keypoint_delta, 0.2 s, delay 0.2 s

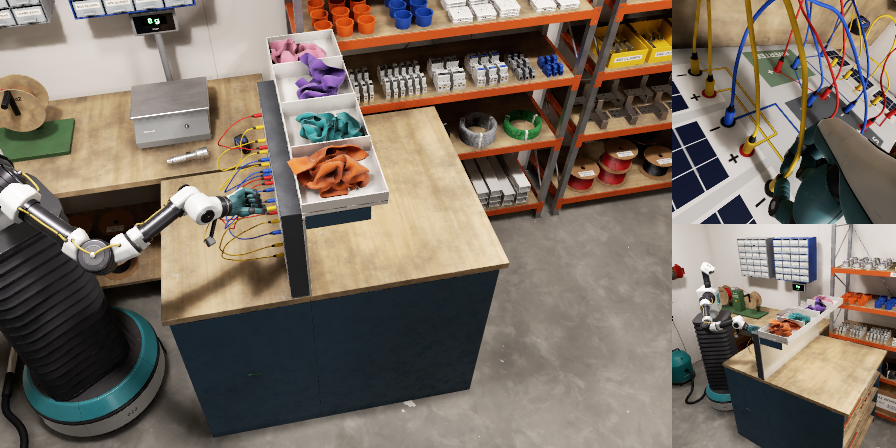R -247 1399 1362, 98 18 8, -16 50 85, 0, tips 18 35 106, 19 54 107, 7 43 72, -10 40 64, -21 39 58. Base. Camera 1691, -2 73 68, 100 3 0

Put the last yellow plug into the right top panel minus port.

R511499499t500508497i501494497m500500495r500500496l500500497 B500500500
